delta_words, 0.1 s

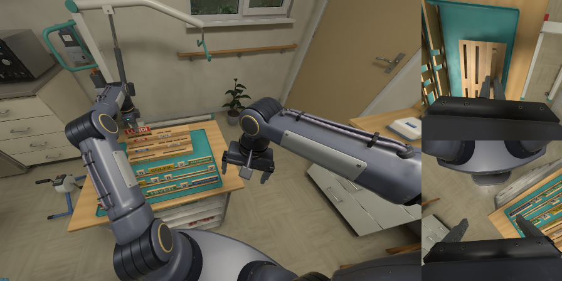R 103 407 240, 0 100 0, -96 0 27, 110. L -402 531 593, 0 100 0, -25 0 97, 7. Base. Camera 1432, 0 72 69, 100 0 0

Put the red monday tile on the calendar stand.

R right 0 tipaway 0 L down 2 tipaway 0 close 7 B500500500
